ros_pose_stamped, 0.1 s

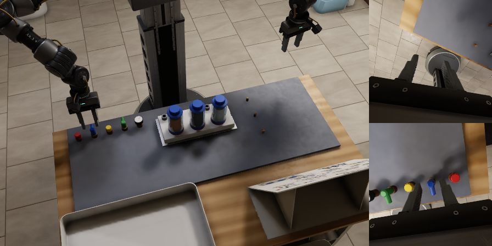R 420 -462 89, 31 -4 -95, -10 -99 1, 38. L 442 357 209, 0 0 -100, 10 -99 0, 50. Base. Camera 1322 -400 1200, -56 19 -81, 36 93 -3
right_pose: {position: {x: 0.4203, y: -0.4621, z: 0.0887}, orientation: {x: 0.986, y: -0.050, z: 0.156, w: 0.012}}
right_gripper: {position: 0.0380}
left_pose: {position: {x: 0.4419, y: 0.3569, z: 0.2091}, orientation: {x: -0.999, y: -0.052, z: 0.001, w: 0.000}}
left_gripper: {position: 0.0500}
base: {forward: 0.0000, left: 0.0000, turn_left: 0.000}

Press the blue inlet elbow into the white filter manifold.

right_pose: {position: {x: 0.4204, y: -0.4622, z: 0.0796}, orientation: {x: 0.986, y: -0.050, z: 0.156, w: 0.012}}
left_pose: {position: {x: 0.4418, y: 0.3567, z: 0.2092}, orientation: {x: -0.999, y: -0.052, z: 0.000, w: 0.000}}
base: {forward: -0.0002, left: 0.0000, turn_left: 0.000}
